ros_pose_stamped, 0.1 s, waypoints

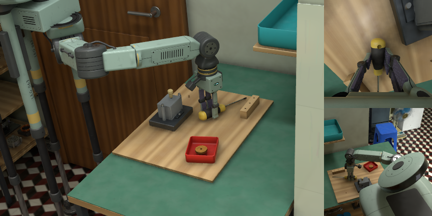R 745 67 34, 0 0 -100, -90 43 0, 32. Base. Camera 1503 -1283 1008, -49 70 -52, 85 52 -11
pose: {position: {x: 0.7447, y: 0.0669, z: 0.0338}, orientation: {x: -0.533, y: 0.846, z: 0.000, w: 0.001}}
gripper: {position: 0.0321}
base: {forward: 0.0000, left: 0.0000, turn_left: 0.000}

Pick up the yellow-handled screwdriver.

pose: {position: {x: 0.7447, y: 0.0669, z: 0.0478}, orientation: {x: -0.529, y: 0.848, z: 0.000, w: 0.000}}
gripper: {position: 0.0000}
base: {forward: 0.0000, left: 0.0002, turn_left: 0.000}
